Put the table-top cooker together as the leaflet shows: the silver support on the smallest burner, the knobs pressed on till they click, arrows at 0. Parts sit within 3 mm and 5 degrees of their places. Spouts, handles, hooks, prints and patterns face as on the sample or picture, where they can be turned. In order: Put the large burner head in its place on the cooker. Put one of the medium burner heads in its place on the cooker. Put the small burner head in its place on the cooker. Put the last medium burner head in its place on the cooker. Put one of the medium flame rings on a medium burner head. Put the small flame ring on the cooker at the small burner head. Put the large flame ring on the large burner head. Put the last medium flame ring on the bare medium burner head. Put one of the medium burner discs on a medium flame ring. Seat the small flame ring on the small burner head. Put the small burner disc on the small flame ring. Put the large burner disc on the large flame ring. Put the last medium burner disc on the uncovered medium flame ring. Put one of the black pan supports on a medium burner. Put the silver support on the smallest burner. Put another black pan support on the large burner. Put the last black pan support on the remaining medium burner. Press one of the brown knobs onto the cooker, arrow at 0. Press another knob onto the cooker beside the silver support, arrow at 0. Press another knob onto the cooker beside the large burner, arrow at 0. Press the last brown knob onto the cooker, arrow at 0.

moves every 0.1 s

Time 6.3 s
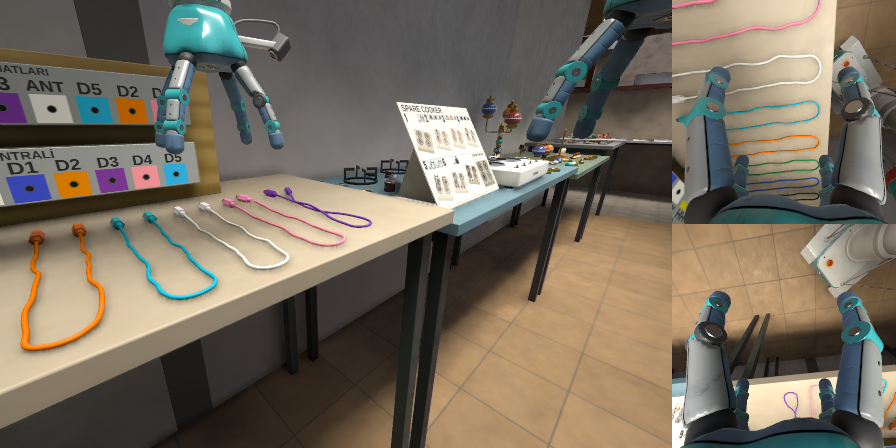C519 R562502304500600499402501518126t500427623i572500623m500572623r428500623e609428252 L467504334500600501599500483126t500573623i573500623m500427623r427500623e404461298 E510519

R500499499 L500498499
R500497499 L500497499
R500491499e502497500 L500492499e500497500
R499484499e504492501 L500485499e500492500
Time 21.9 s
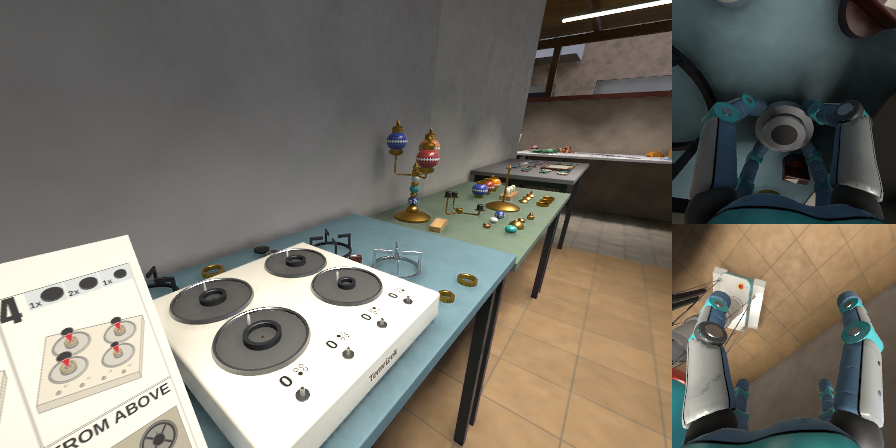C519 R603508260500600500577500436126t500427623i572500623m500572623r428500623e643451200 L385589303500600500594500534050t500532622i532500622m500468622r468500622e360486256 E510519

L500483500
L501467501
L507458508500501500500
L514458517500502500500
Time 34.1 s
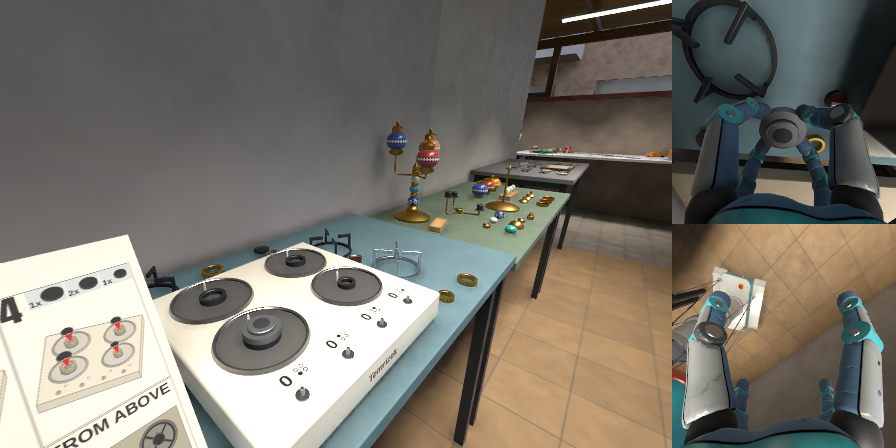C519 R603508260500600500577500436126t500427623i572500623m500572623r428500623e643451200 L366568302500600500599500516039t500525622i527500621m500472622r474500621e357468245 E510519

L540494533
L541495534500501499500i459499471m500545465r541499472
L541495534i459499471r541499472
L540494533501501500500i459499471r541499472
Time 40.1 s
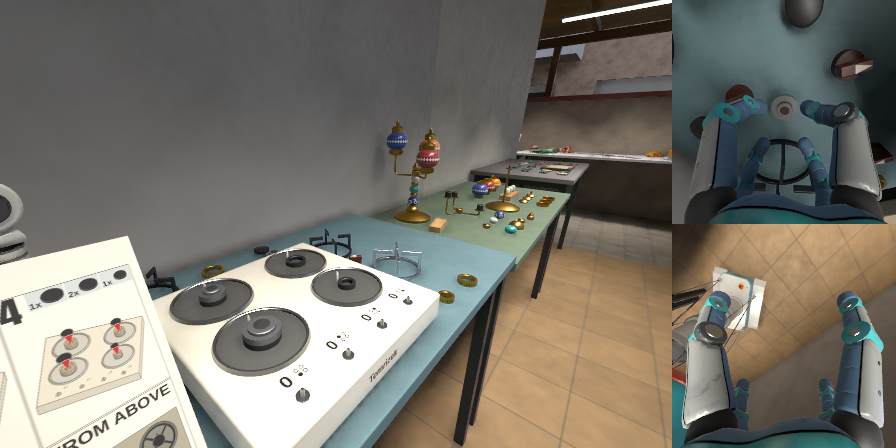C519 R603508260500600500577500436126t500427623i572500623m500572623r428500623e643451200 L390577332500600500591500458049t500531623i531500623m500468623r468500623e370492270 E510519

hold
L501505500
L501513500
L501519499
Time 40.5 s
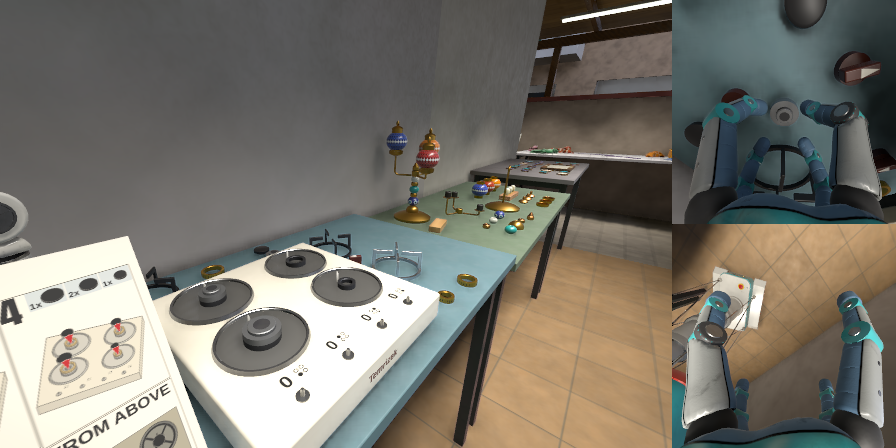C519 R603508260500600500577500436126t500427623i572500623m500572623r428500623e643451200 L390581332500600500591500458049t500531623i531500623m500468623r468500623e371494271 E510519

L500521499t500498500i497500500m500503500r503500500
L500518499t500493498i491500497m500509498r509500498
L500511499t500498500i498500500m500502500r503500500
L500504500t500493498i490500497m500509497r510500497
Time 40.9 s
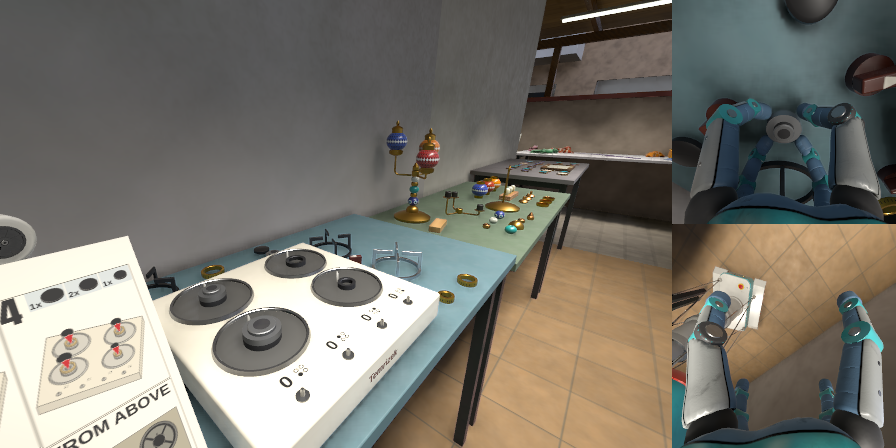C519 R603508260500600500577500436126t500427623i572500623m500572623r428500623e643451200 L390588332500600500591500458040t500527623i526500622m500473622r473500622e373499272 E510519

Lt500502501i503500501m500498501r498500501
L500499499i503500501
L500499499t500498501i503500502m500500502r497500502
Li502500501m500509501
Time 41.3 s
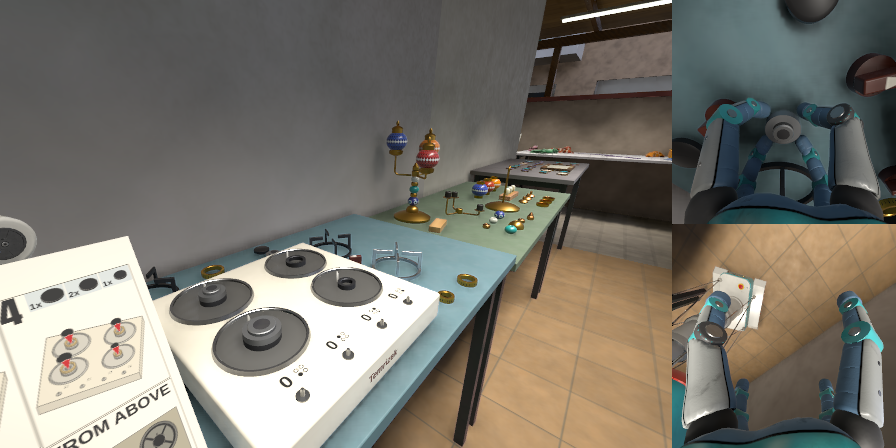C519 R603508260500600500577500436126t500427623i572500623m500572623r428500623e643451200 L390589332500600500591500458039t500526623i528500623m500473623r472500623e373499272 E510519

Lt500495500m500505500
Lt500495500m500506500
Lt500493497i489500496m500511495r511500496
Lt500480489i470500485m500529482r530500484
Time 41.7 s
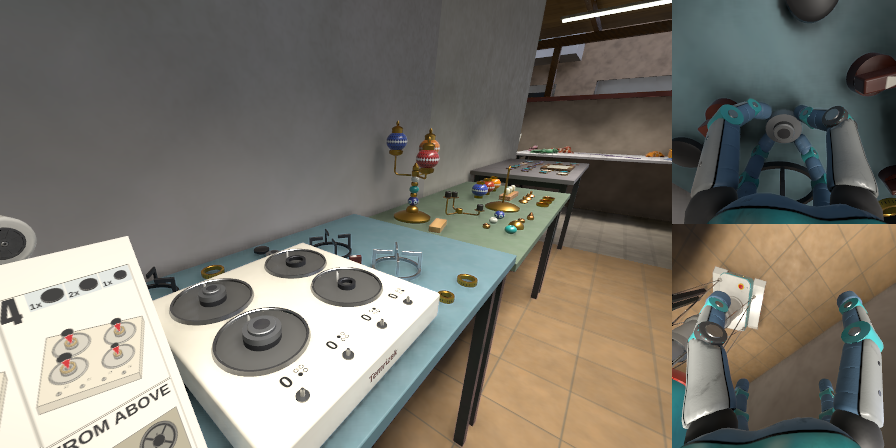C519 R603508260500600500577500436126t500427623i572500623m500572623r428500623e643451200 L390589332500600500591500458031t500523623i524500622m500478623r477500622e373499272 E510519

Lt500470479i459500470m500542465r541500469
Lt500467476i460500468m500544461r540500467
Lt500468477i461500469m500543463r539500469
hold
Li461500470
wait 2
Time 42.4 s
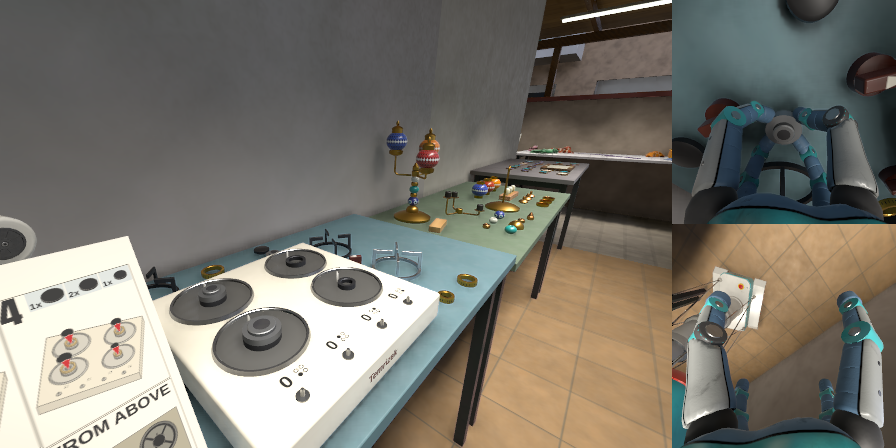C519 R603508260500600500577500436126t500427623i572500623m500572623r428500623e643451200 L390589332500600500591500458029t500521622i522500621m500479622r479500621e373499272 E510519

L500486500
L501472500
L504462498
L509459495
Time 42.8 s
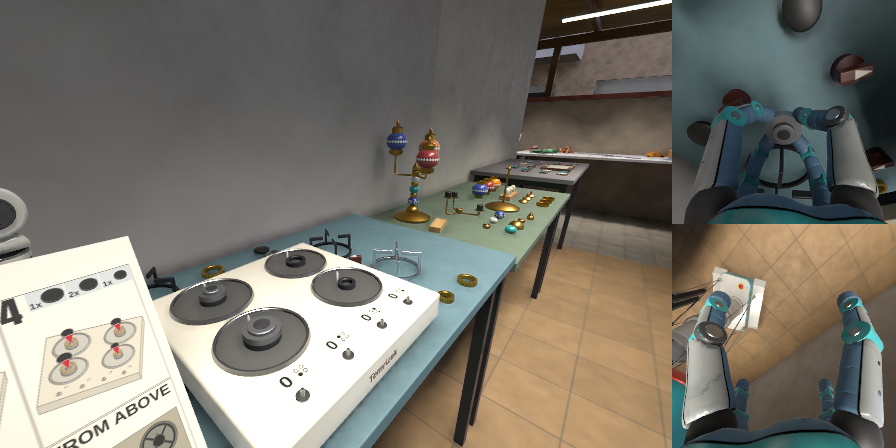C519 R603508260500600500577500436126t500427623i572500623m500572623r428500623e643451200 L391577332500600500591500458029t500521622i522500621m500479622r479500621e370493270 E510519

L517461492
L524465489
L529470486
L532474485
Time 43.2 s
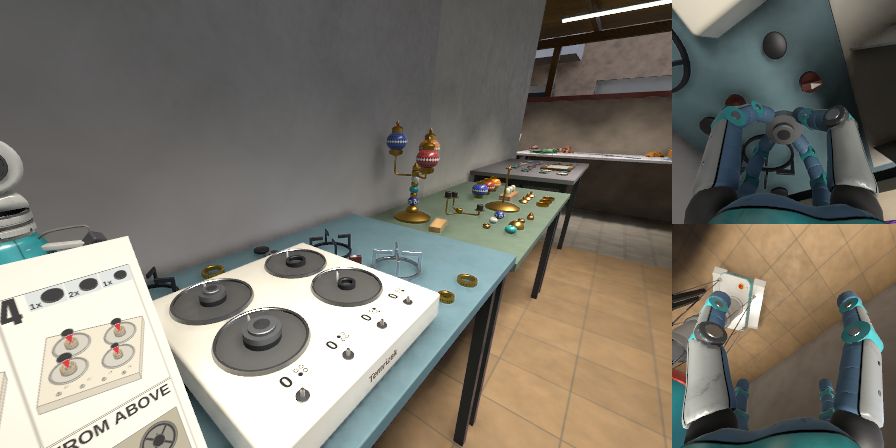C519 R603508260500600500577500436126t500427623i572500623m500572623r428500623e643451200 L402562327500600500591500458029t500521622i522500621m500479622r479500621e367484268 E510519

L530480485
L524484488
L513491493
L504496498
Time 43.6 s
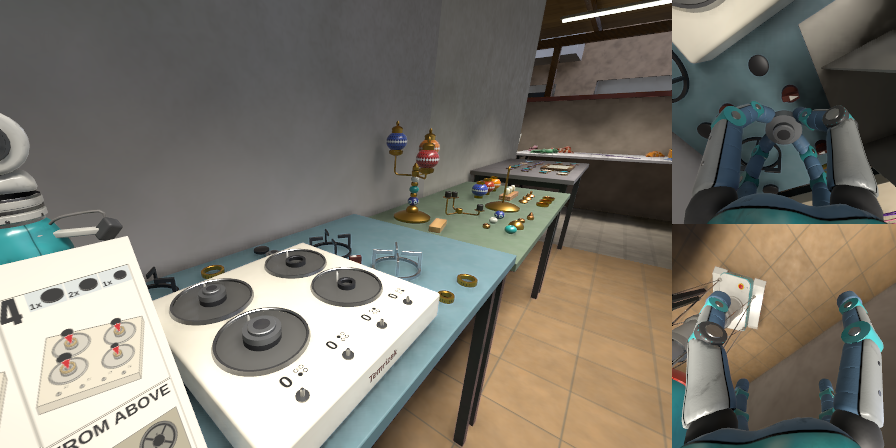C519 R603508260500600500577500436126t500427623i572500623m500572623r428500623e643451200 L411557323500600501591500458029t500521622i522500621m500479622r479500621e367482269 E510519

L500499500499500500500
L500499500
hold
B500500499
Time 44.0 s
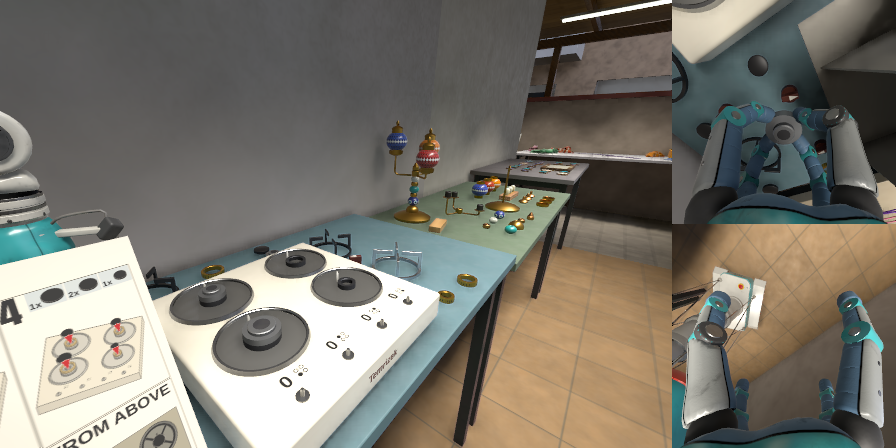C519 R603508260500600500577500436126t500427623i572500623m500572623r428500623e643451200 L411557323500600500591500458029t500521622i522500621m500479622r479500621e368482269 E510519

B503500493
B509500481
B514499466
B519499452
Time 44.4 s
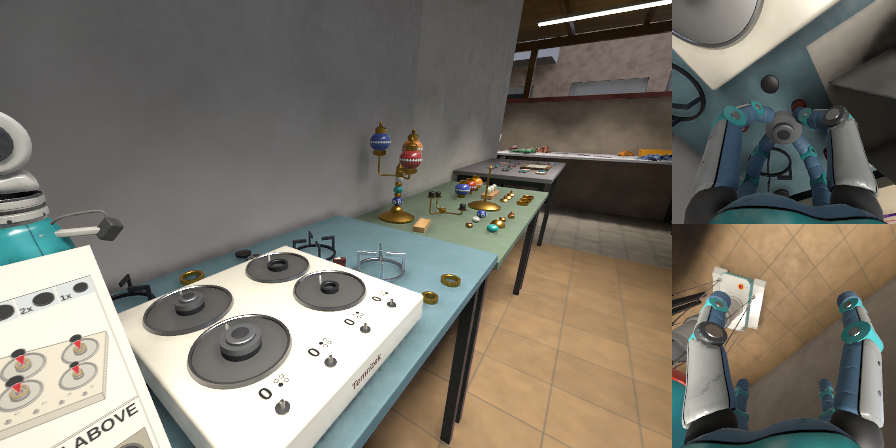C519 R603508260500600500577500436126t500427623i572500623m500572623r428500623e643451202 L411557323500600500591500458029t500521622i522500621m500479622r479500621e366482266 E510519

R501499499 L502499501 B524498442
B528496436
Lr538500471 B531495433
B532494436
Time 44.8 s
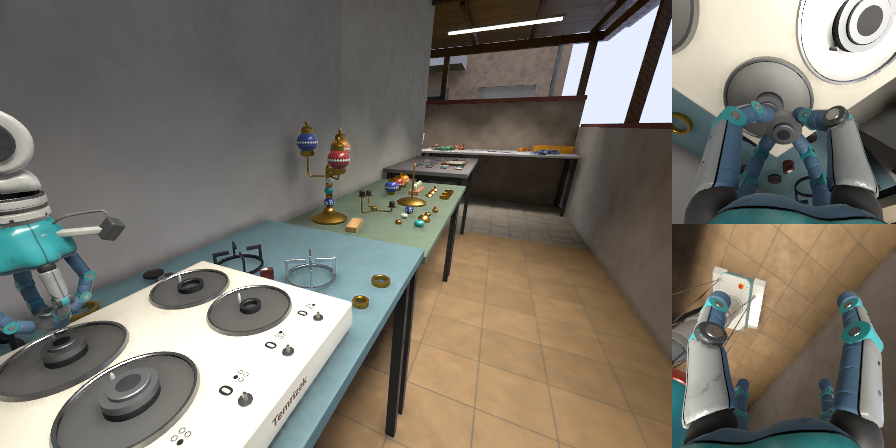C519 R603508260500600500577500436126t500427623i572500623m500572623r428500623e643451202 L411557323500600500591500458029t500521622i522500621m500479622r479500621e366482263 E510519

B532492441
B531490448
B529489455
B525487463
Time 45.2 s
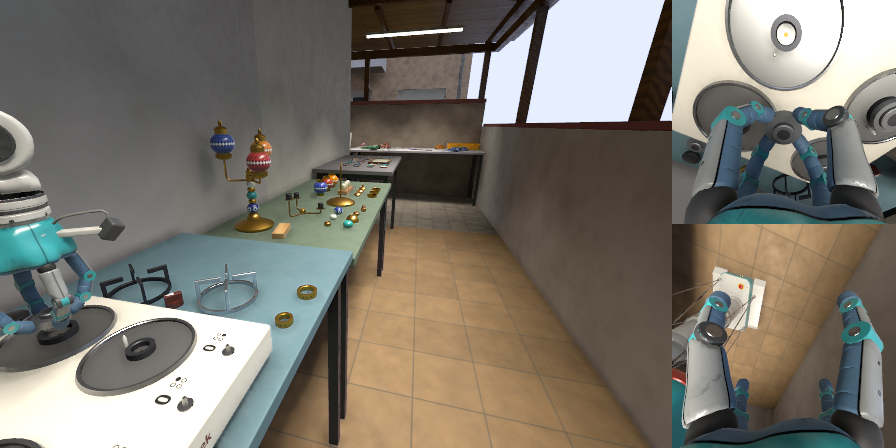C519 R603508260500600500577500436126t500427623i572500623m500572623r428500623e643451201 L411557323500600500591500458029t500521622i522500621m500479622r479500621e366482265 E510519

R500499500 B519486474
B513484486
R499499499 L498498497 B508483500
R500498498 B503482510
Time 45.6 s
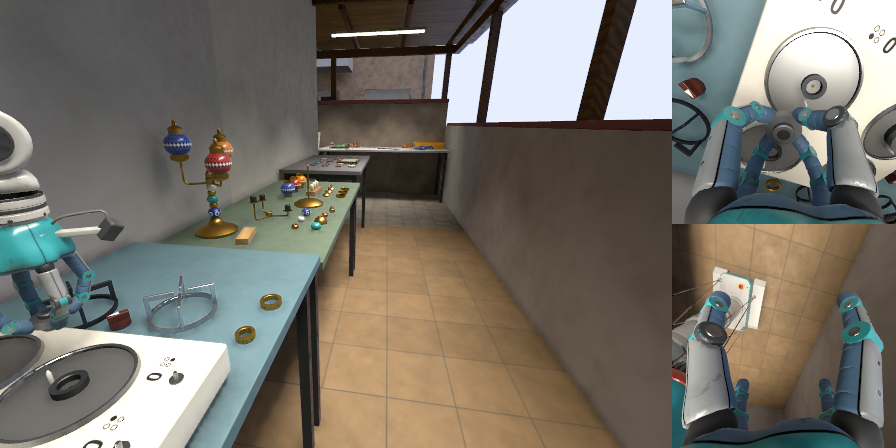C519 R603508260500600500577500436126t500427623i572500623m500572623r428500623e643451198 L411557322500600499591500458029t500521622i522500621m500479622r479500621e368482269 E510519

L499498497501500500500
L500498498
hold
hold
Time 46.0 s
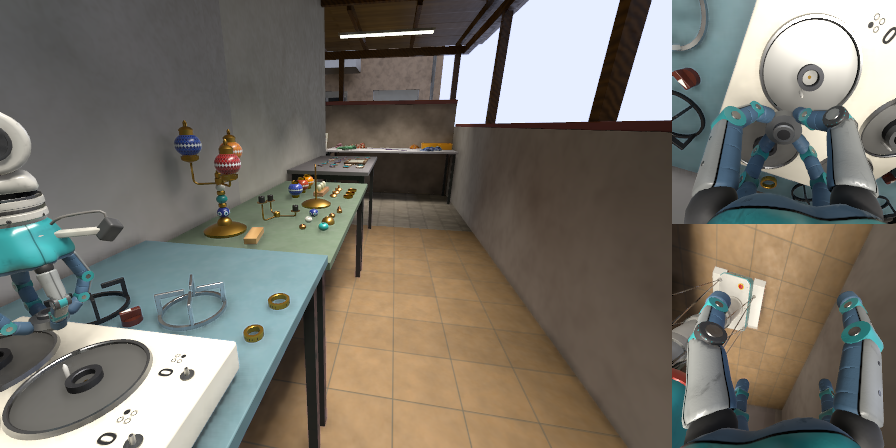C519 R603508260500600500577500436126t500427623i572500623m500572623r428500623e643451200 L411557323500600500591500458029t500521622i522500621m500479622r479500621e367482269 E510519

hold
hold
R499499499
hold
